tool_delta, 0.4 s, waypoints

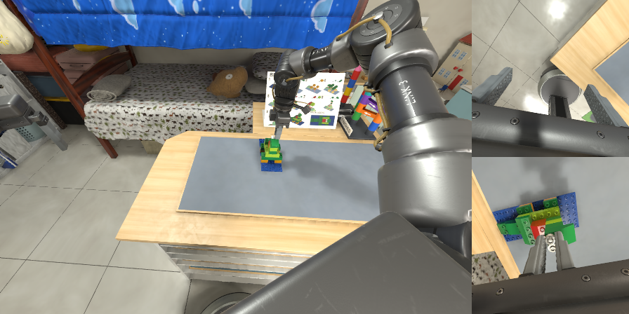R 176 480 599, 0 100 0, -4 0 -100, 15. L -469 287 294, 0 100 0, 90 0 44, 110. Base. Head -26 46. Camera 648, 0 72 70, 100 0 0

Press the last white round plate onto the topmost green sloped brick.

R501500512500500500492 L501501500 B500500500
